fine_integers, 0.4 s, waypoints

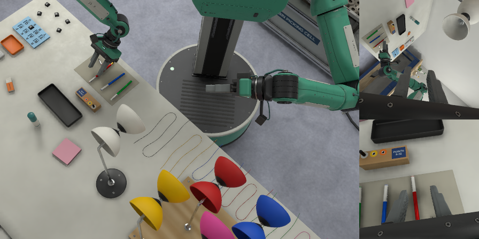R 257 -502 39, 50 -43 -75, -62 -79 4, 40. L 491 -71 403, -8 -92 -38, 42 -37 83, 28. Camera 1059 -175 1437, -41 2 -91, -9 99 6
25703,-50169,3948,25701,-8677,9561,4001,49098,-7105,40312,19383,3732,-3576,2837

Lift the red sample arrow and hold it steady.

25781,-50044,3896,25700,-8677,9571,2201,49064,-7036,40382,19383,3732,-3574,2837
